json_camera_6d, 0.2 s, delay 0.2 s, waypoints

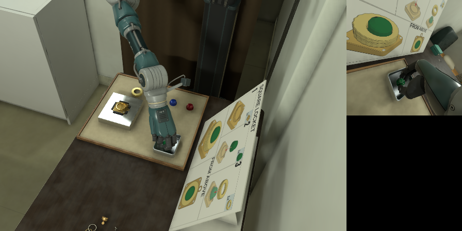R -22 85 1063, -5 64 77, 33 74 -59, 17, tips 15 30 124, 24 62 126, 7 62 125, -10 42 58, -22 42 52. Base. Camera 901, 4 -64 -77
{"arm": {"position": [-0.022, 0.085, 1.063], "rotation": [0.942, -0.223, 0.251, 0.331, 0.736, -0.591], "gripper": 0.017, "thumb": [0.015, 0.030, 0.124], "index": [0.024, 0.062, 0.126], "middle": [0.007, 0.062, 0.125], "ring": [-0.010, 0.042, 0.058], "little": [-0.022, 0.042, 0.052]}, "base": [0.000, 0.000, 0.000]}

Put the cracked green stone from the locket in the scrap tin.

{"arm": {"position": [-0.022, 0.086, 1.064], "rotation": [0.939, -0.231, 0.254, 0.339, 0.733, -0.589], "gripper": 0.002, "thumb": [0.016, 0.036, 0.123], "index": [0.023, 0.057, 0.124], "middle": [0.007, 0.060, 0.125], "ring": [-0.010, 0.042, 0.057], "little": [-0.021, 0.040, 0.053]}, "base": [0.000, 0.000, 0.000]}
